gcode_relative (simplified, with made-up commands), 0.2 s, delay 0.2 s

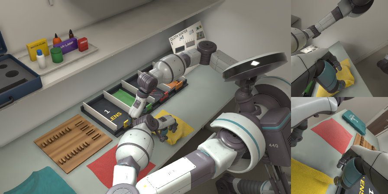R 620 185 67, 10 -21 -97, -4 98 -22, 31, tips 22 32 153, 30 84 154, 6 83 155. L 437 141 78, 1 -30 -95, -3 95 -30, 36, tips 22 -30 153, 30 -86 155, 6 -87 154. Base. Camera -143 965 1131, 53 -57 -63, -72 -69 2

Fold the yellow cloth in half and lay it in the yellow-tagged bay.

T1 G91 G1 X-2.5 Y0.6 Z12.1 A2.3 B0.2 C0.1 S30.7
T2 G91 G1 X0.4 Y4.8 Z8.5 A0.7 B0.1 C0.0 S35.9
